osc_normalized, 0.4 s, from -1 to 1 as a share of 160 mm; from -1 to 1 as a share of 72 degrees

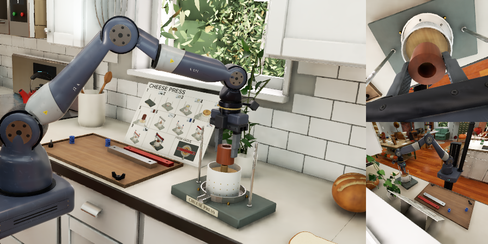R 483 -393 174, 0 0 -100, -16 -99 0, 53. Base. Camera -509 -985 539, 77 59 -24, 62 -78 7

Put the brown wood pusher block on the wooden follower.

[0.001, 0.002, -0.018, 0.000, 0.001, 0.004, 0.21, 0.000, 0.000, 0.000]
